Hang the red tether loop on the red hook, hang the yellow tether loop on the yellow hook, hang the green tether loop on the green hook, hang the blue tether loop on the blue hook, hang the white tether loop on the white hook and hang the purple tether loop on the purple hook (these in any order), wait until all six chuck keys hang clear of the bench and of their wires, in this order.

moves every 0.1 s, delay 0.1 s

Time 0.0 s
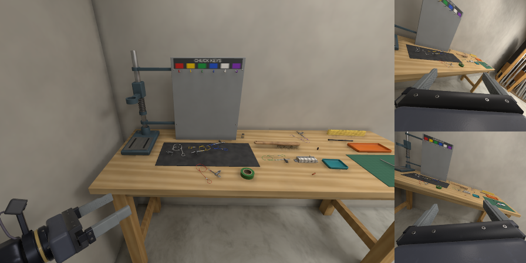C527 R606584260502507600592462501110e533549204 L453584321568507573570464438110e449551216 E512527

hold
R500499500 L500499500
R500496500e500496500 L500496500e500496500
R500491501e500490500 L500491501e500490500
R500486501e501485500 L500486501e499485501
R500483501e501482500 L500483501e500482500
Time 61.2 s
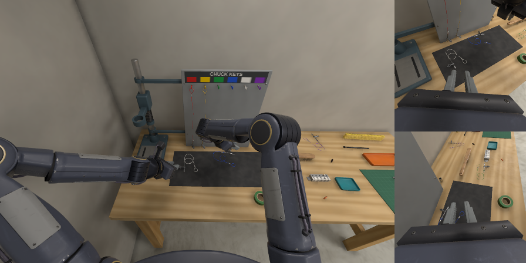C544 R548657387568571518526500403020e546570322 L476655358540572557582500443020e400564294 E500544

R499531504500519505500 L501499499
R499535504500518504500
R499540504500517504500
R500546503500512503500
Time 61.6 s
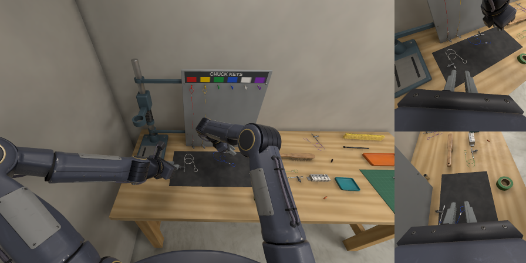C544 R548671389566575499499499400020e543585330 L476655358539572557582500443020e400564294 E500544

R500548502501507501500
R500540500501503500500
R500528499
R501514499
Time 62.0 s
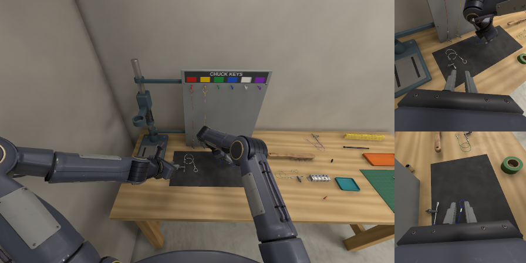C544 R547688390565576493489500401020e540602334 L476655358539572557582500443020e400564293 E500544

R501505499
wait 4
R501499499
L501499499
hold
R501499499
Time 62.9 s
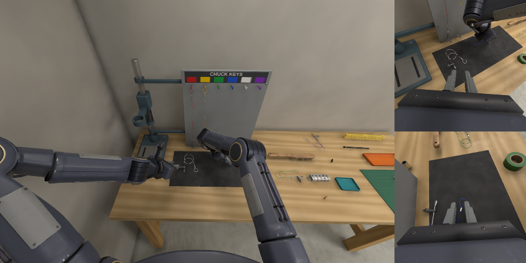C544 R548691390565576493489500401020e540604334 L476655358540572557582500443020e400564294 E500544

L501500499
R501500499
R501502499
R501504499
R501505499
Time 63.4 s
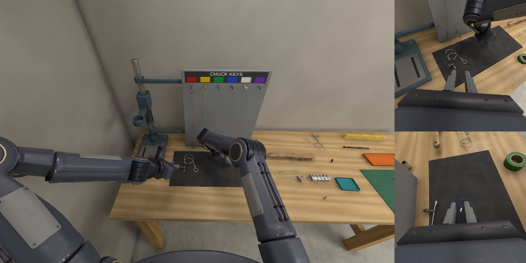C544 R548691390565576493489500401020e540605334 L476655358540572557582500443020e400564294 E500544

R501505499
R501505499
R501505499
R500506499
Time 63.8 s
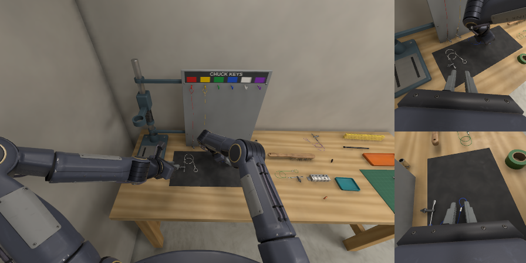C544 R548694390565576493489500401020e540607335 L476655358540572557582500443020e400564294 E500544

R500506499
R500506499
R500499499
hold
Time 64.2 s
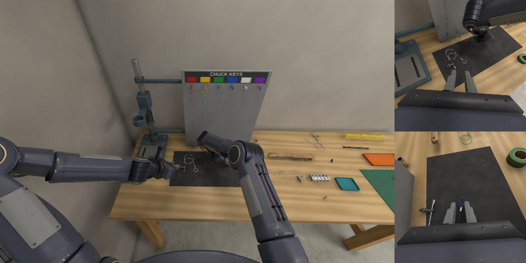C543 R548695390565576493489500401020e540608335 L476655359540572557582500443020e400564294 E500544

hold
hold
hold
hold
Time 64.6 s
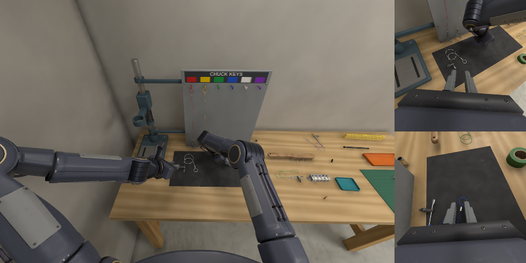C544 R548695390565576493489500401020e540608335 L476655358540572557582500443020e400564294 E500544

R501499499500500500480
hold
hold
hold
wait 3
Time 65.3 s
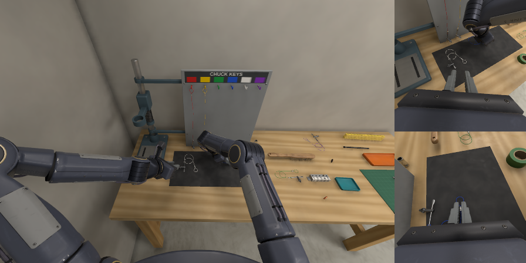C544 R548695390565576493489500401005e540608335 L476655358540572557582500443020e400564294 E500544

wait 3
R500493499
R501484499
R503472500500498500500
R506463500500495500500
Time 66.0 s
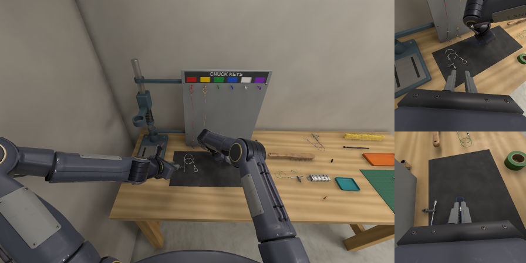C544 R548691390565576493490500401005e540605334 L476655358540572557582500443020e400564294 E500544

R509453502500492500500
R511448502500489500500
R512445504500486500500
R512444504500484500500
